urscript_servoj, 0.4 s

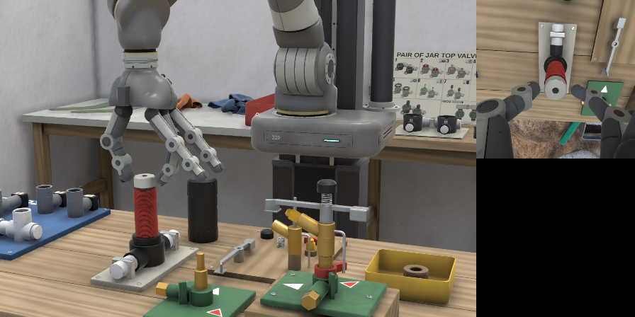R joints 6 26 -11 100 -12 65 -124, 591 -134 177, 0 0 -100, 4 100 0, 47, tips 0 -36 176, 30 124 157, 0 35 178, -30 123 158. Torso joints 777. Camera 1680 459 456, -91 -35 -21, -36 93 -1
servoj([0.0962, 0.4477, -0.1911, 1.7370, -0.2045, 1.1291, -2.1652])
rq_move(176)
set_thumb([0.000, -0.036, 0.176])
set_index([0.030, 0.124, 0.157])
set_middle([0.000, 0.035, 0.178])
set_ring([-0.030, 0.123, 0.158])
set_torso([0.777])

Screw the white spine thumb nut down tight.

servoj([0.2199, 0.4494, -0.0354, 1.7391, -0.2811, 1.1158, -2.7845])
set_middle([0.000, 0.035, 0.179])
set_ring([-0.030, 0.125, 0.157])
